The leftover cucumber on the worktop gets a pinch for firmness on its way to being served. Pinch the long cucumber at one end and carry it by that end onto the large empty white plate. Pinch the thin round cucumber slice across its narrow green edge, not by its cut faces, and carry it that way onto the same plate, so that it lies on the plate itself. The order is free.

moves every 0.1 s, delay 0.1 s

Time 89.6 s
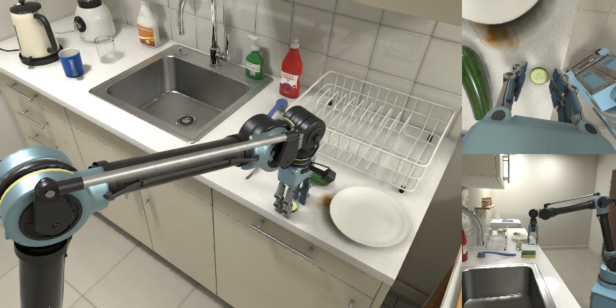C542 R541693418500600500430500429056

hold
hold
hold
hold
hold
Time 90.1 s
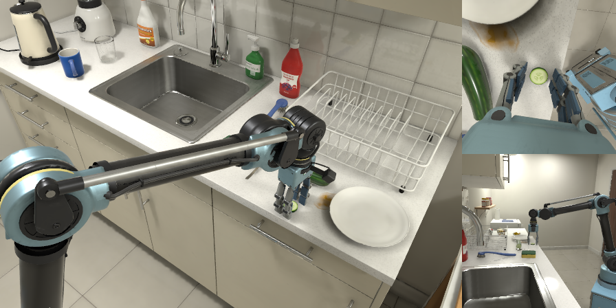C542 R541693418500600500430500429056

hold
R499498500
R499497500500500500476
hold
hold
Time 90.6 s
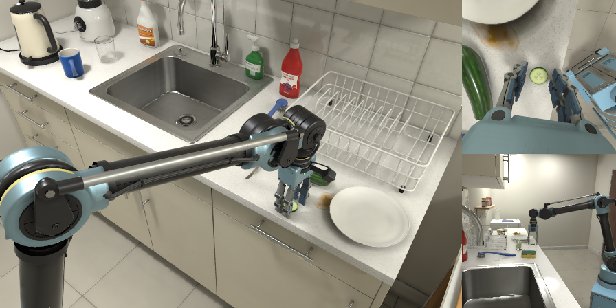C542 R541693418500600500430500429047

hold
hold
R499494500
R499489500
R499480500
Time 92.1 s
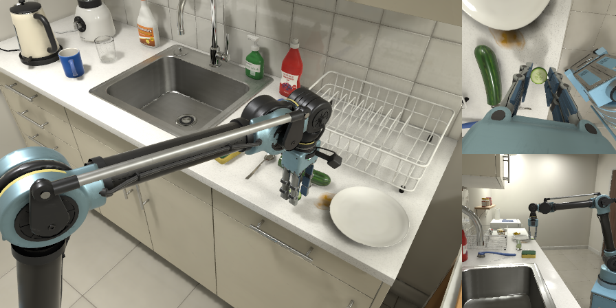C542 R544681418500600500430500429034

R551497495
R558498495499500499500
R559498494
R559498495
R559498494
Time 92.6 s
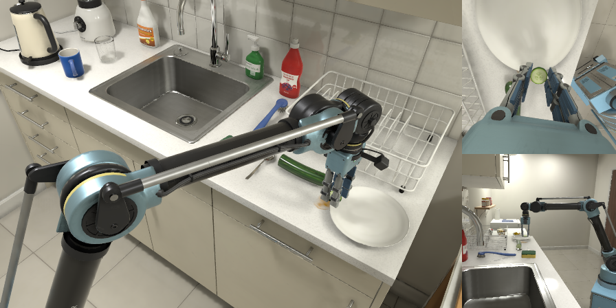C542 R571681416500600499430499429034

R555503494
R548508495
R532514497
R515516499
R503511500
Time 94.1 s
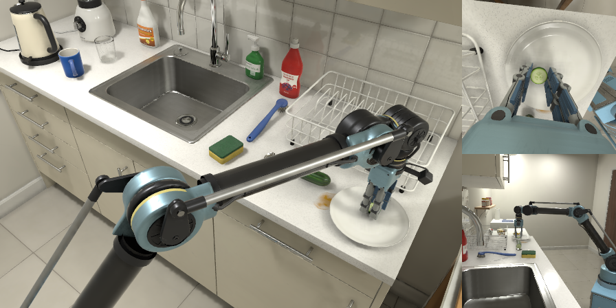C542 R595690413500600500430500429034

R499505500
R499505500
R499499500
hold
hold
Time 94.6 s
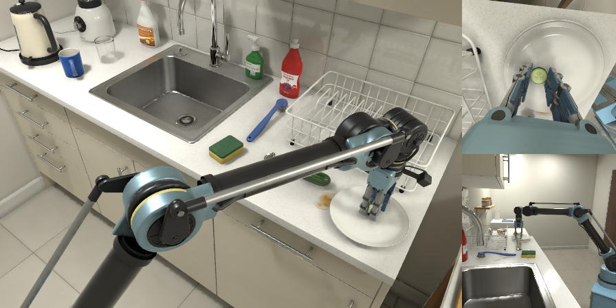C542 R595691413500600500430500429034

hold
hold
hold
R499499500500500500512
hold
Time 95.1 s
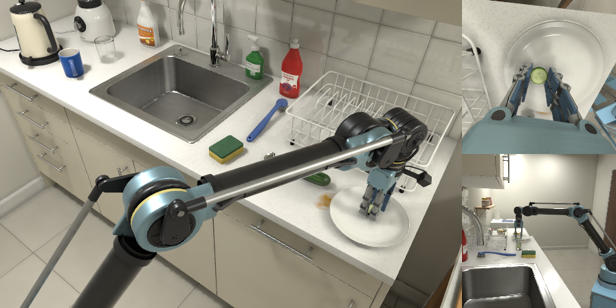C542 R595691413500600500430500429034

R499498500
hold
hold
hold
R499488499
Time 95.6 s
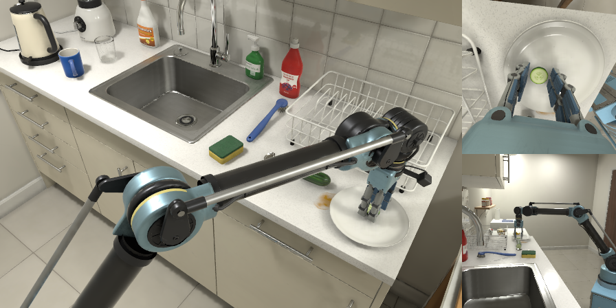C542 R595691413500600500430500429046

R499477500500500500519
R494465504
R488462510
R475469520
R465482529
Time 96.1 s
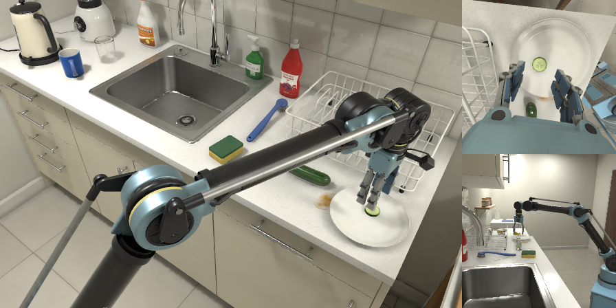C542 R592678416500600500430500429065

R457492535
R456497535
R456499535
R457499535
R457498535500500500500
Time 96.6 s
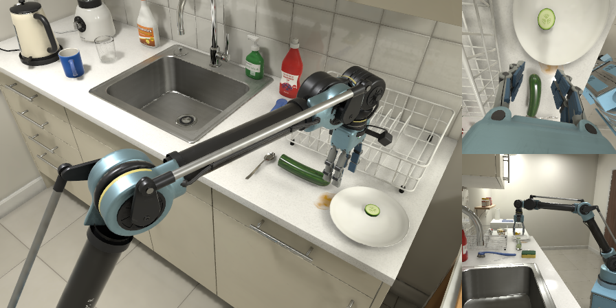C542 R571675433501600500430500429065

R457498535
R456498535
R457500534
R460503532
R466506528
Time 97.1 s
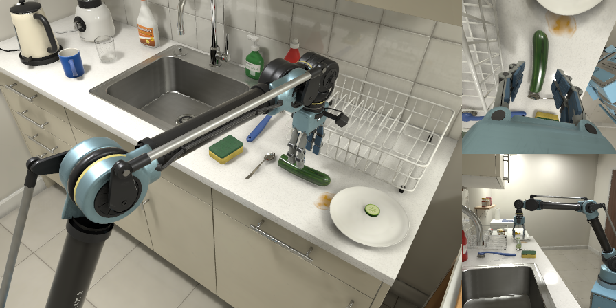C542 R550676450501600500430500429065

R476509519
R486510510
R495507503
hold
hold
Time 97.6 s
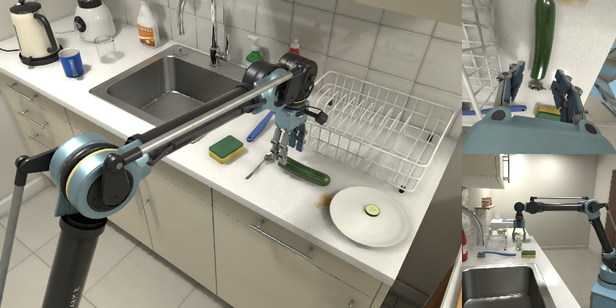C542 R542680457501600500430500429065

hold
R499506500
R498513501500499500500
R497519502
R497519502
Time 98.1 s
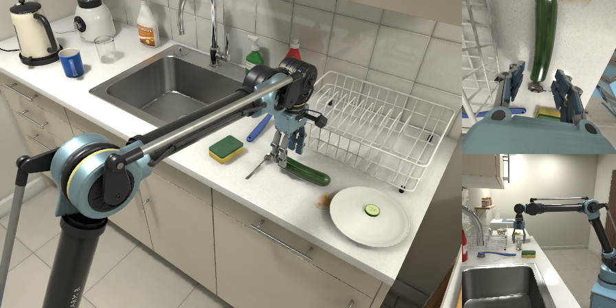C542 R542684457500600500430500428065

R498516501500499501500
R498510501
R498504500
R498501500
hold
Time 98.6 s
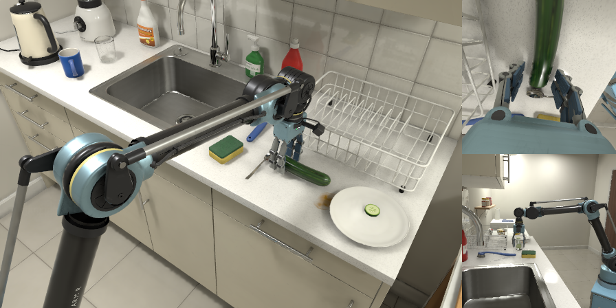C542 R541690458499600500431500428065

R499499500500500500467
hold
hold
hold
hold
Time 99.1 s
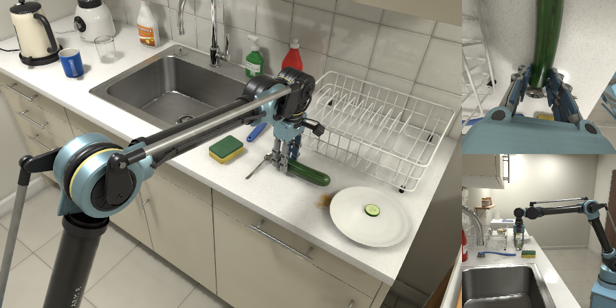C542 R541690458499600500431500428037

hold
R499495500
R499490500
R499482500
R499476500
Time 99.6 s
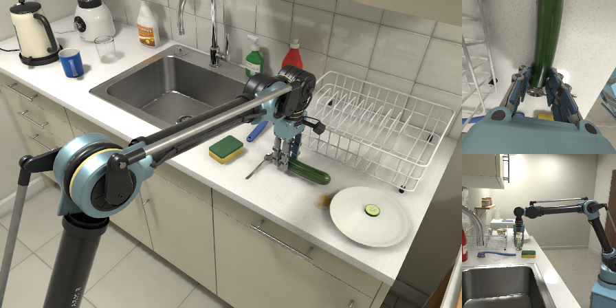C542 R542688458499600500431499428036

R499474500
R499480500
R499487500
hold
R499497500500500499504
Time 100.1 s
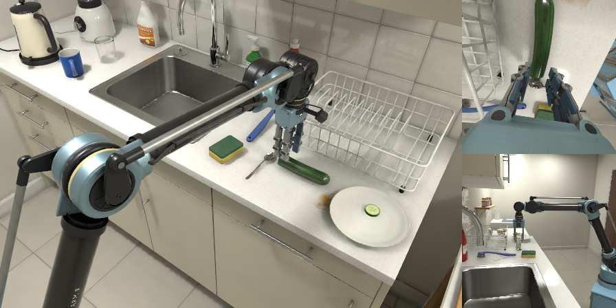C542 R542679458499600500431499428038

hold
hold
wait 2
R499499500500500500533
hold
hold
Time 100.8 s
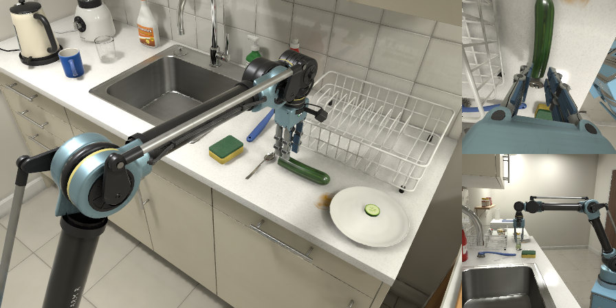C542 R542679458500600500431500428032

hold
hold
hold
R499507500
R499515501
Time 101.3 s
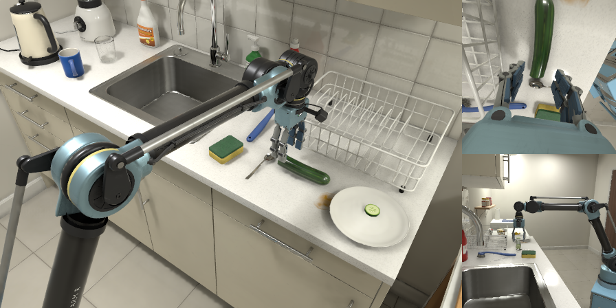C542 R542679458500600500431500428065

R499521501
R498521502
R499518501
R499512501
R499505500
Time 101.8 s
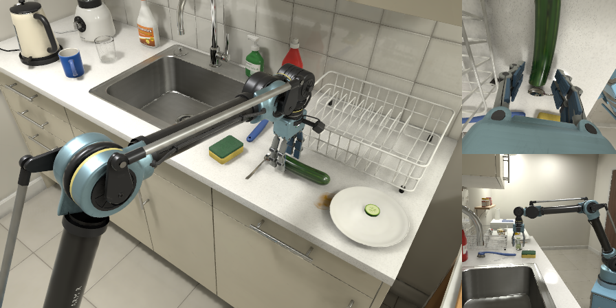C542 R542689459500600500431500428065

hold
hold
R499499500500499500467
hold
hold
hold
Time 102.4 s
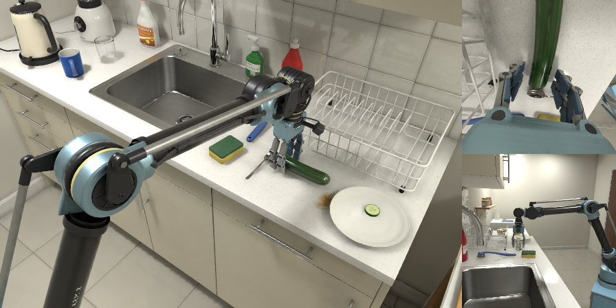C542 R542690459500600500432500427065

hold
hold
hold
hold
R499495500
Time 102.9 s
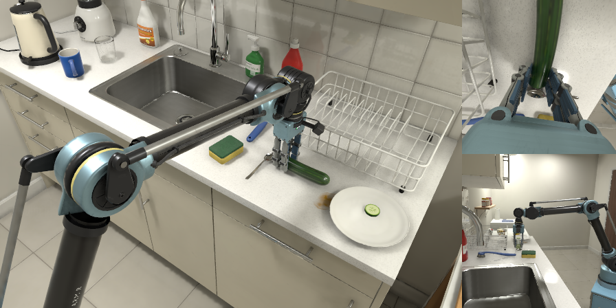C542 R542690459500600500432500427036

R499490500
R499482500
R499476500
R499474500
R498479500
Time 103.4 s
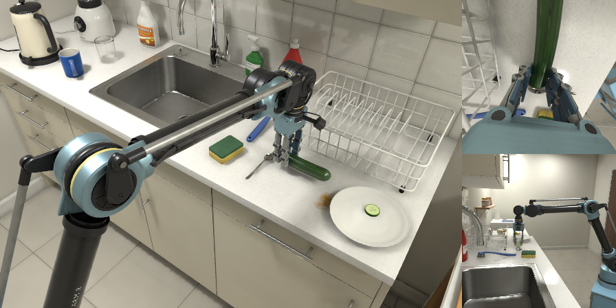C542 R542684459499600500432500427036

R498486500
hold
hold
hold
hold
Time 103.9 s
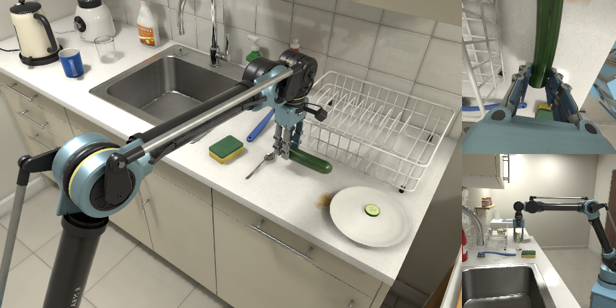C542 R541679459500600500432500427036

R506498491
R513497481
R522497468500501499500
R526497461
R530497456
R532497455
